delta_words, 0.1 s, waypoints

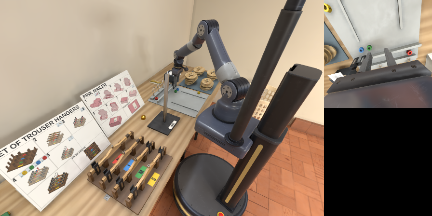R 142 634 1202, -1 100 -1, -49 -1 -87, 38. Base. Camera 776, 2 60 80, 100 -4 0

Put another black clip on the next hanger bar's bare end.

R left 6 down 2 away 65 tipnear 1 close 4 B500499500
